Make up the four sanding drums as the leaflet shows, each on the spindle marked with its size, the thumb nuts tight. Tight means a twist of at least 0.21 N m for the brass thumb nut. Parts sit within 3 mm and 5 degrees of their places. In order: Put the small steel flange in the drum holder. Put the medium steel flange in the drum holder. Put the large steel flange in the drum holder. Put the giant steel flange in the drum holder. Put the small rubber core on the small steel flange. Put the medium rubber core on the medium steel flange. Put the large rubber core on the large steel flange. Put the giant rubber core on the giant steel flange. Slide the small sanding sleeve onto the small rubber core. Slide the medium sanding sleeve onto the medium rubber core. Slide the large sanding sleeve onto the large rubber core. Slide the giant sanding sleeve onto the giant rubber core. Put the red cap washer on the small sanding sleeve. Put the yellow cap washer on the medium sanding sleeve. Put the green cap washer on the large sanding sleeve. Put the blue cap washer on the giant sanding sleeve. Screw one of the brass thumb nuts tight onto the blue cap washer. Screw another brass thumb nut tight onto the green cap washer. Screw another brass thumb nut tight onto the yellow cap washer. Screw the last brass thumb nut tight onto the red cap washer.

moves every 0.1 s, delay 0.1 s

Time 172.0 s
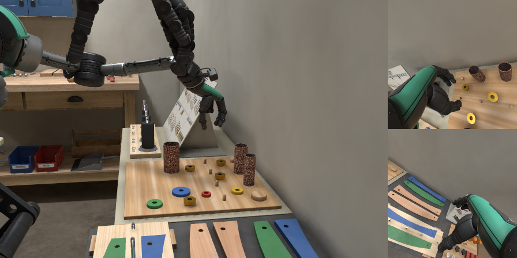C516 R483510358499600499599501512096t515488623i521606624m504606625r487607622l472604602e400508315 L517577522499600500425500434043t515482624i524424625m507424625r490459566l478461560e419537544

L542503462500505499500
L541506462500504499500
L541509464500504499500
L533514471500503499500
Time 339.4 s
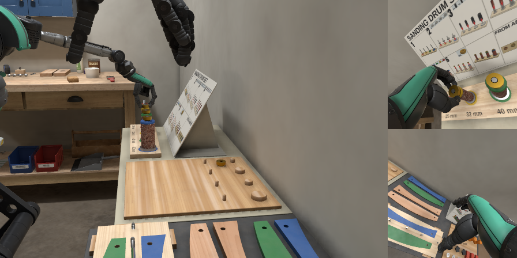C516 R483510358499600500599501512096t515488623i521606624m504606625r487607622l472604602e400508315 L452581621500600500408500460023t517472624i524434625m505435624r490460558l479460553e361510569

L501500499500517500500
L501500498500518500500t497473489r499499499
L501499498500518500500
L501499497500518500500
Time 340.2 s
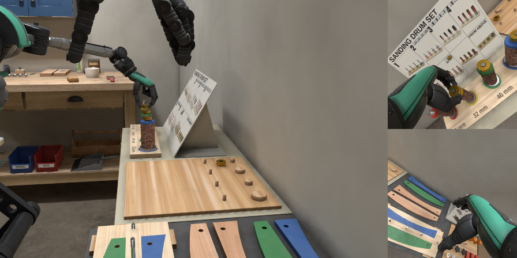C516 R483510358499600499599501512096t515488623i521606624m504606625r487607622l472604602e400508315 L452581621500600500400500501021t522471623i524433625m505436624r490458556l478459551e367515570

Lt490473490r500499500
hold
Lt489473489
hold
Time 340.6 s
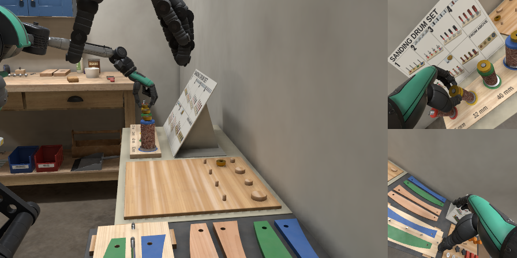C516 R483510358499600500599501512096t515488623i521606624m504606625r487607622l472604602e400508315 L452581621501600500400501498022t521472624i524434625m505436625r490457556l478459551e367515569

Lt496484495i499508498m501507497
L501499497500499501500t500497500i500501500m500501500
L502499497500498501500t501501500i500499500m500499500
L501499497500497500500t500501500i500499500m500498500
L500500497500497500500t500501500i500498500m500498500
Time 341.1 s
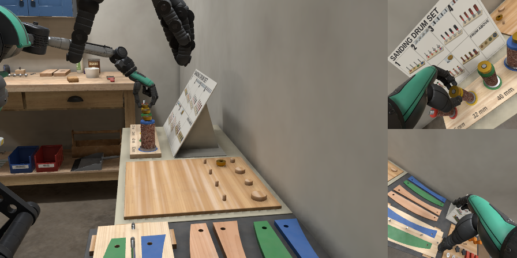C516 R483510358499600499599501512096t515488623i521606624m504606625r487607622l472604602e400508315 L452581621500600500400500497025t520474624i524433625m504435625r490457556l478459551e366514570

L499500499500496500500t501501500i500497500m500498500
L500500500500497500500t499507500i500492500m500492500r500502502l500501501
L500499501500498500500t497507500m501490500r500501503l500501503
Lt496505500i500496500m501493500r500502507l501503504
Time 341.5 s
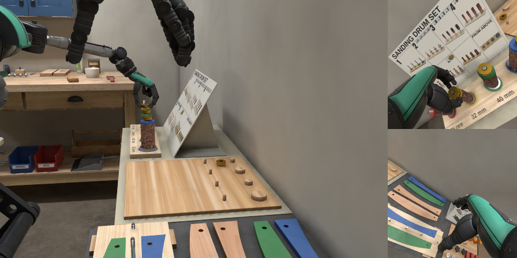C516 R483510357499600500599501512096t515488623i521606624m504606625r487607622l472604602e400508315 L453581620500600500400500492035t520479624i524427625m505429625r490458557l478459552e365514569

Lt496502500m501498500l501501505
Lr500501503
Lr500500502l500500503
Lt499498500i500501500m501501500r500501503l500500503
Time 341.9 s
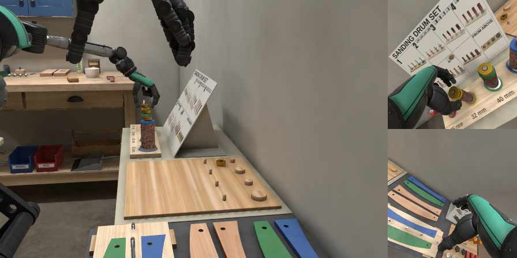C516 R483510358499600500599501512096t515488623i521606624m504606625r487607622l472604602e400508315 L452581620500600500400500491042t516482624i524425625m506424625r490459563l479461557e365513569

L501491497t500496500
L503481492t500499500r500500502
L510478479t500496500i500502500m500502500
L518484464500501500500t499500500i500501500m500501500
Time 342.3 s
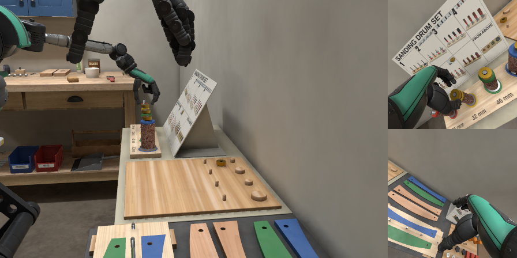C516 R483510358499600500599501512096t515488623i521606624m504606625r487607622l472604602e400508315 L453576618500600500400500491039t515480624i524426625m507425625r490460566l479461559e364512569

L523491454500502500500
L525496451500503500500t500501500
L526500450
L526502450500502500500
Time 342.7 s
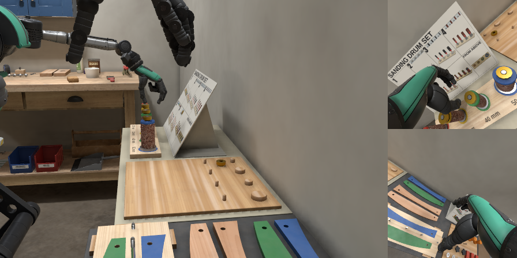C516 R483510357499600500599501512096t515488623i521606624m504606625r487607622l472604602e400508315 L463573600500600500400500494037t515479624i524427625m507426625r490460566l479461560e362510569

L526503450500503500500
L526503450500503500500
L527504450500503500500
L528504451
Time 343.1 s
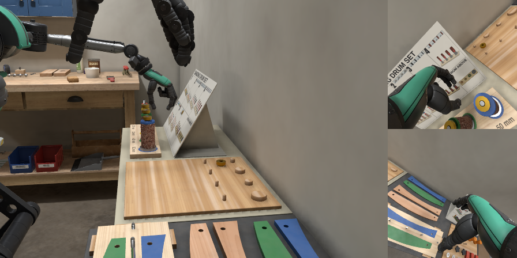C516 R483510358499600500599501512096t515488623i521606624m504606625r487607622l472604602e400508315 L473574579500600500400500498037t515479624i524427625m507426625r490460566l479461560e366513569

L530503453500503500500
L532503454500503500500
L534503455500503500500e535520494
L537504457500503499500
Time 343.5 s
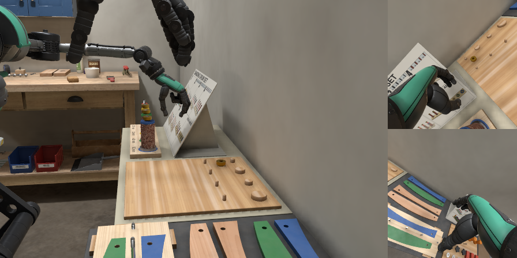C516 R483510358499600500599501512096t515488623i521606624m504606625r487607622l472604602e400508315 L486576560500600500400500501037t515479624i524427625m507426625r490460566l479461560e376521569

L541502462501503499500
L544504466
L547505472500502500500
L550508477500503499500
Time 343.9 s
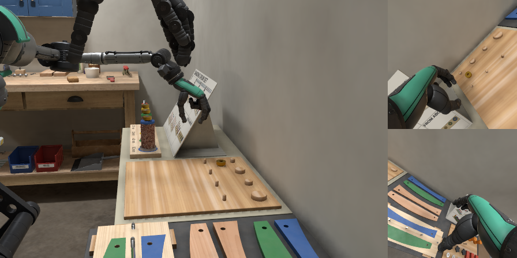C516 R483510358499600500599501512096t515488623i521606624m504606625r487607622l472604602e400508315 L503578544500600500400500505037t515479624i524427625m507426625r490460566l479461560e394529564

L547517482
L541529485501502499500
L529540490501502499500
L518546494501502499500e518513479
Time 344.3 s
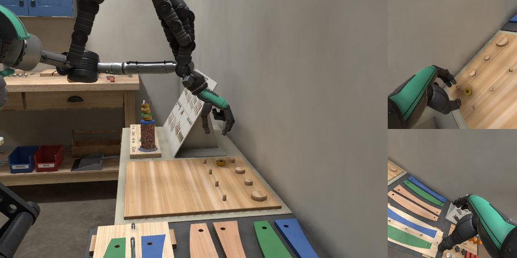C516 R483510357499600499599501512096t515488623i521606624m504606625r487607622l472604602e400508315 L521587537499600500400499508038t515479624i524427625m507426625r490460566l479461560e412535552

L508544499e509512486
L503535501
L500522502500500499500
hold
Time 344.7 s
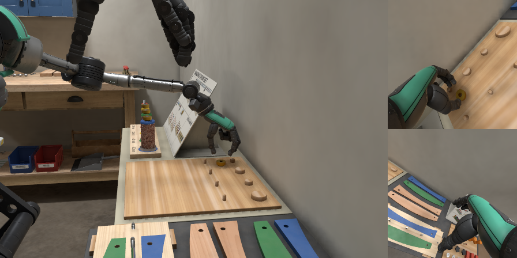C516 R483510358499600500599501512096t515488623i521606624m504606625r487607622l472604602e400508315 L524603535499600500400499510038t515479624i524427625m507426625r490460566l479461560e418540544

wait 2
L499500500
hold
L499503500
L499509500
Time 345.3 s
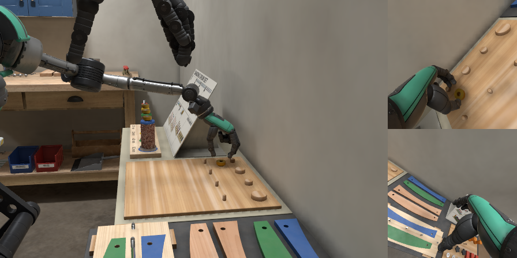C516 R483510358499600500599501512096t515488623i521606624m504606625r487607622l472604602e400508315 L524604536500600500400500510038t515479624i524427625m507426625r490460566l479461560e417541544

L499514500
L500514500
L500510500t500495500i500504500m500504500
L500506500
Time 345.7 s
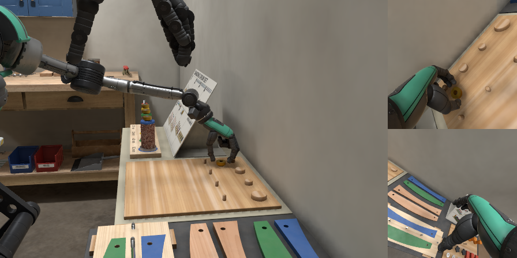C516 R483510358499600500599501512096t515488623i521606624m504606625r487607622l472604602e400508315 L524609536500600500400500510038t515479624i524427625m507426625r490460566l479461560e418543543

L500503500t500495500i500504500m500505500
Lt500499500i500504500m500505500
L500501500t500501500i500504500
Li500504500m499500500
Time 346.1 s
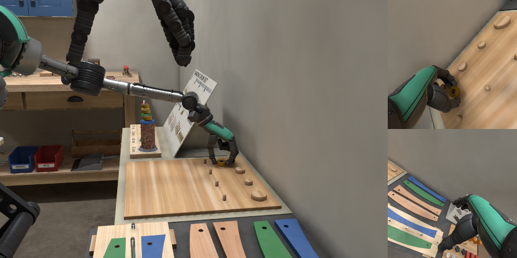C516 R483510358499600500599501512096t515488623i521606624m504606625r487607622l472604602e400508315 L524611536500600500400500510028t515475625i524432625m507432625r490460566l479461560e418544542

Li500505500m500499500
Lt500496500i500501500m500501500
Lt501491498i499502499m500505499r500500498l500500498
L500499500m500504499r500500497
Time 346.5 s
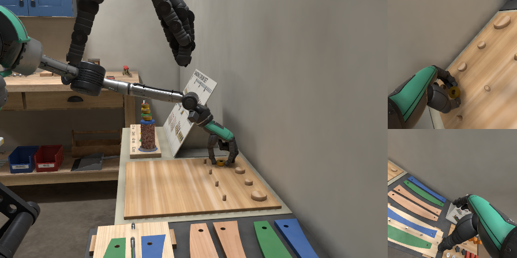C516 R483510357499600500599501512096t515488623i521606624m504606625r487607622l472604602e400508315 L524611536500600500400500510028t515476625i524435626m506432625r490460566l479461560e418544542

L500497500t501491498i499504499m500505499l501500497
L500491500t500490498i499506499r500500497
L500481500t500489498i499507499m500506498r500500497l501499498
L499469500500498500500l501500498
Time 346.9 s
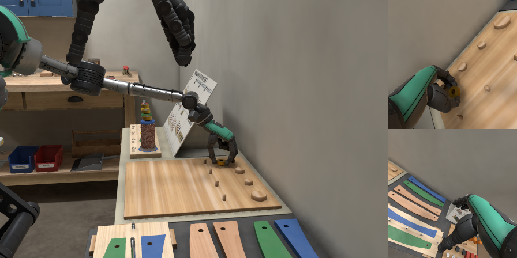C516 R483510358499600500599501512096t515488623i521606624m504606625r487607622l472604602e400508315 L524610536500600500400500510025t515474624i524434625m506434625r490460563l479461557e418543542

L496457501500493500500t501488497i499506498r500500497l500500498
L491451503500489500500t501486497i499507498m500507498l500500498
L484449506500486500500t501485496m500507497r500500497l500500498e485481522
L476453509500484500500t501484496i499508498m500508497l500499498e479481524
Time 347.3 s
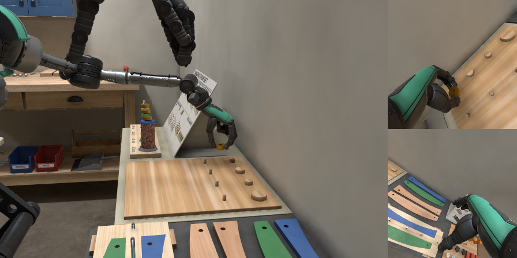C516 R483510358499600500599501512096t515488623i521606624m504606625r487607622l472604602e400508315 L523594536500600500400500501024t515474624i524435625m506434625r490460560l479460554e415539548

L465463513499483500500r500499498l500499498e472485526
L457475517499482501500e465487526
L453487520499481501500
L454493523500481501500r499499499l500499499
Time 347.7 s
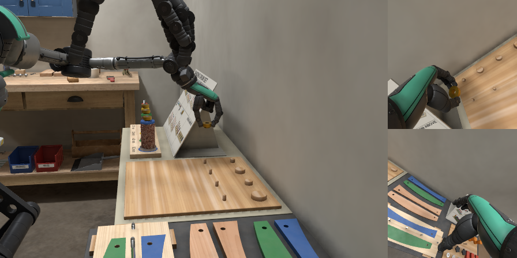C516 R483511357499600500599501512096t515488623i521606624m504606625r487607622l472604602e400508315 L512579540501600500402501481024t515474624i524435625m507434625r491459557l479459552e403532559

L457497527500481501500
L462497531499481501500
L466497534499481501500r500498499
L468496536500481501500
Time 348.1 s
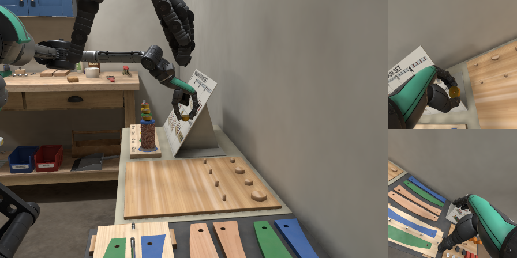C516 R483510358499600500599501512096t515488623i521606624m504606625r487607622l472604602e400508315 L493576552501600500412501453024t515474624i524435625m507434625r490458556l478458551e388527566

L470496537500481501500
L472496539500481500500
L473496540500481500500t501486497i499506498m499507498
L474496541500481501500t501489497i499505498m499505498
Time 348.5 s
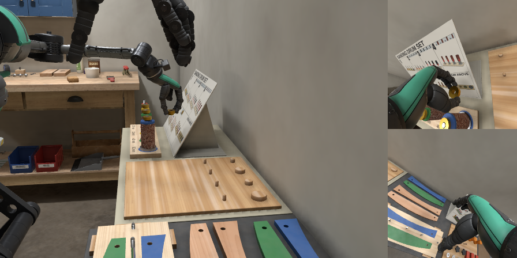C516 R483510358499600500599501512096t515488623i521606624m504606625r487607622l472604602e400508315 L482574565500600500425500433024t515474624i524435625m507434625r490457556l478458551e378522569

L476495542500481501500
L476495544500481500500
L475495546500481500500
L474496548500481500500
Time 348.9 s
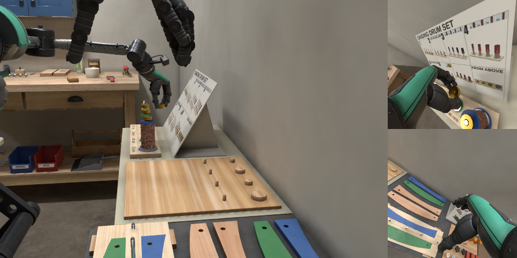C516 R483510358499600500599501512096t515488623i521606624m504606625r487607622l472604602e400508315 L470572584500600500449500414024t515474624i524435625m506434625r490457556l478458551e371517569

L474495548500482500500
L475496548500484500500
L475496547500485500500
L477498543501487501500
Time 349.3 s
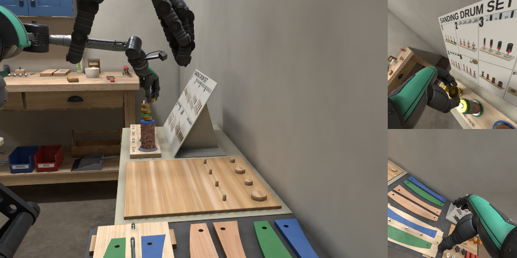C516 R483510358499600500599501512096t515488623i521606624m504606625r487607622l472604602e400508315 L461571601500600500469500405024t515474624i524435625m506434625r490457556l478458551e367514570

L481501534501490501500t500487497i499506499m500506498
L488503523500494500500t500486497i499507499m500507498
L494501512t500487497
Lt500489498i500505499m500506498
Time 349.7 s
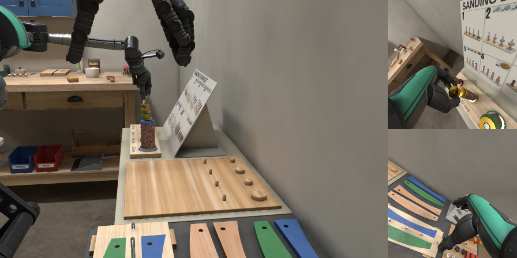C516 R483510358499600500599501512096t515488623i521606624m504606625r487607622l472604602e400508315 L452571618500600499486499401024t515474624i524435625m506434625r490457556l478458551e366513569

L500499500501500500500
hold
L500500499
B500502500
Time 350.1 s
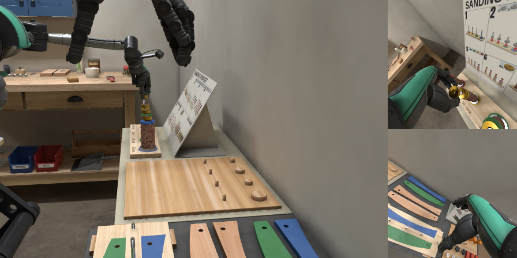C516 R483510357499600500599501512096t515488623i521606624m504606625r487607622l472604602e400508315 L452571619500600500487500401024t514474625i524435626m506434625r490457556l478458551e366513569

B500511500
B500524500
B500536500
B500543500
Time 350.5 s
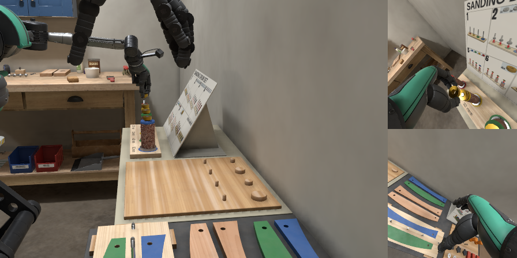C516 R482511360499600500599501512096t515488623i521606624m504606625r487607622l472604602e400508320 L451570622500600501487501401024t514474625i524435626m506434625r490457556l478458551e365513574

Lt501488497i499506498 B500545500
Lt501486497m500507498 B500539500
Lt501485496i498507498m500508497 B500528500
Lt502484496 B500513500
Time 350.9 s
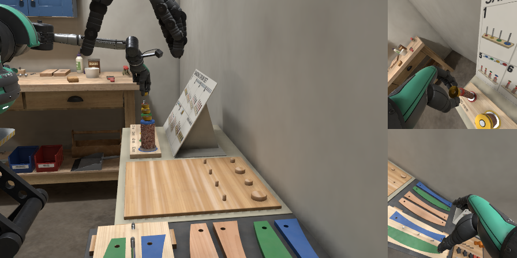C516 R480510381499600499599501512096t515488623i521606624m504606625r487607622l472604602e398508337 L449572642500600500487500401024t514474625i524435625m506434625r490457556l478458551e363513591

hold
Lt501487496i499506498m500507497
Lt501489497i500505498m500505498
hold
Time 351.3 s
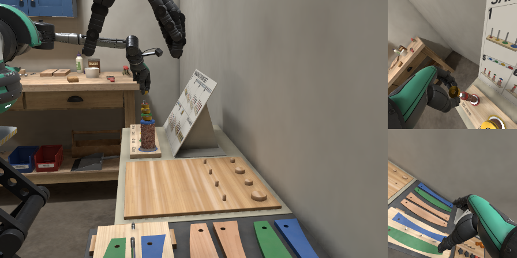C516 R480511382499600500599501512096t515488623i521606624m504606625r487607622l472604602e397508340 L449571644500600500487500401024t515474624i523435625m506434625r490457556l478458551e363513594

hold
Lt500489498i499505499
hold
hold
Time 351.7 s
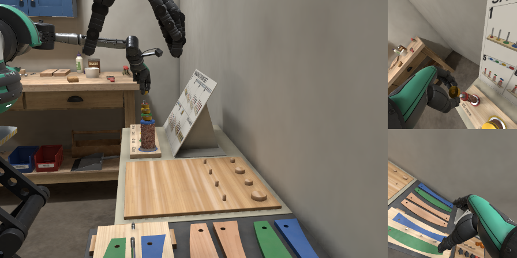C516 R480510383499600499599501512096t515488623i521606624m504606625r487607622l472604602e397508340 L448571645500600500487500401024t515474624i524435625m506434625r490457556l478458551e363513594

hold
hold
L500501501
L500503500
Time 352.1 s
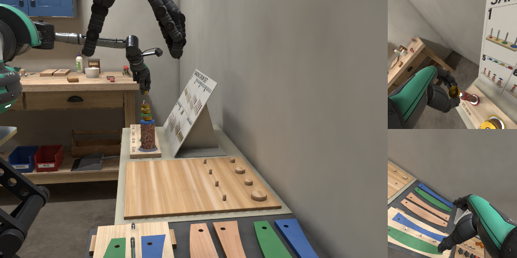C516 R480510382499600500599501512096t515488623i521606624m504606625r487607622l472604602e397508340 L449571644500600500487500401024t514474625i524435625m506434625r490457556l478458551e363513594

L500504499500500501500
L500505499
L500505499500500502500
L500505500
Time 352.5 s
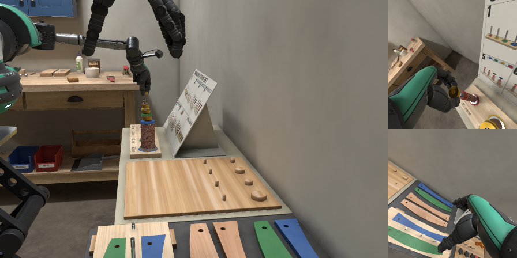C516 R480510382499600500599501512096t515488623i521606624m504606625r487607622l472604602e397508340 L449573644499600500487500401024t514474625i524435625m506434625r490457556l478458551e363513594

L500505500
L500505500
L500505499500500501500
L500505499
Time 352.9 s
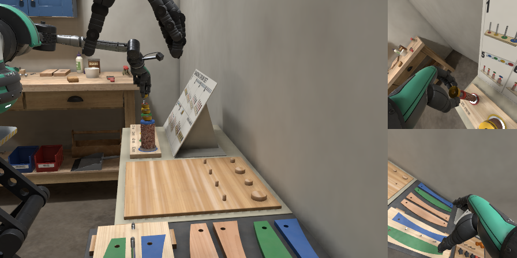C516 R480510382499600500599501512096t515488623i521606624m504606625r487607622l472604602e397508340 L449575644498600500487500401024t514474625i524435625m506434625r490457556l478458551e364514594

L501504500
L500504500
L500503500
L500504500
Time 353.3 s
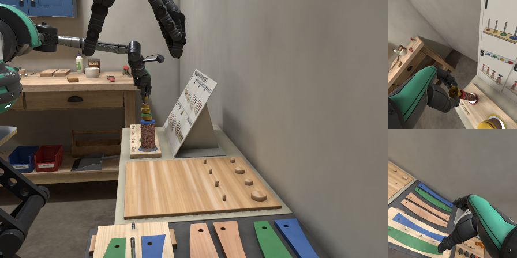C516 R480510382499600500599501512096t515488623i521606624m504606625r487607622l472604602e397508340 L449577644497600500487500401024t514474625i524435625m506434625r490457556l478458551e365515594

L500504500
L500505500
L500503500
hold
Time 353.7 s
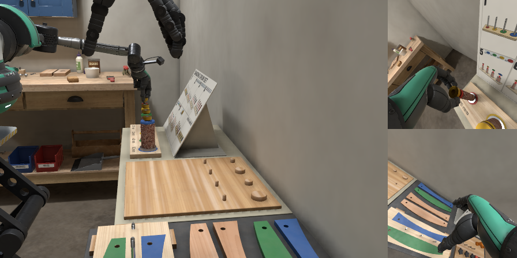C516 R480510382499600500599501512096t515488623i521606624m504606625r487607622l472604602e397508340 L449579644497600500487500401024t514474625i524435625m506434625r490457556l478458551e365515594

L500500500
Lt502489497m500506498
hold
L500500500500500499500t501494499i499503500m500503499
L499499501500500498500t500499500i500501500m500501500
L498498503500500497500t500501500i500499500m500499500
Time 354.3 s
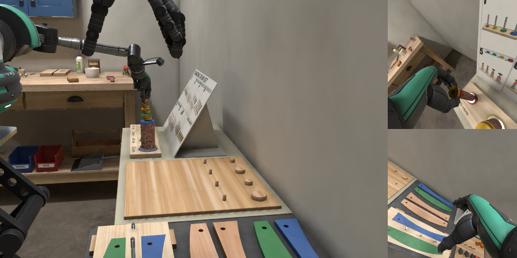C516 R480510382499600500599501512096t515488623i521606624m504606625r487607622l472604602e397508340 L449580644498600500487500401025t514474624i524435625m506434625r490457556l478458551e365515594

L499499505t500501500i500498500m500498500
L500499507t500501500i500497500m500497500
L501499509t499500500i500497500m500496500
L501500511t500503499i500492500m500492500r500501502l500501501
